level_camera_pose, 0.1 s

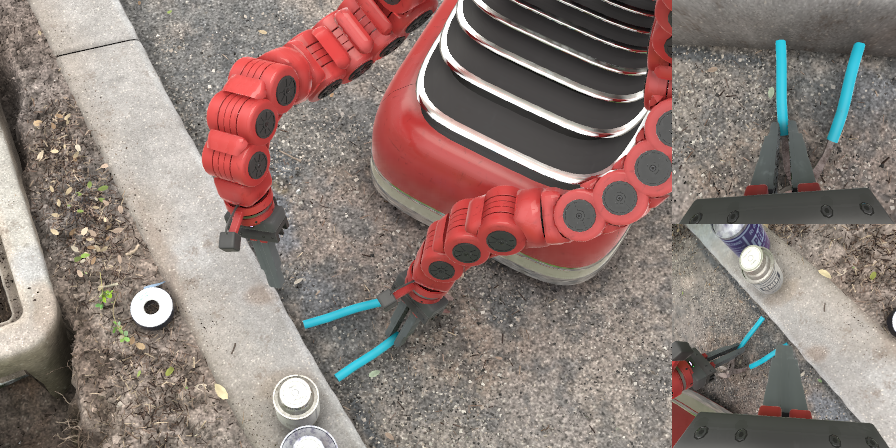R -116 1535 641, 18 90 -39, -90 31 30, 0. L 71 1696 608, -28 93 -23, -63 0 78, 10. Camera 1742, -1 90 43, 100 2 0
R471884410518590461410531530000 L518924402472593477437500578010

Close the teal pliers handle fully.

L517909400466589470432499574000
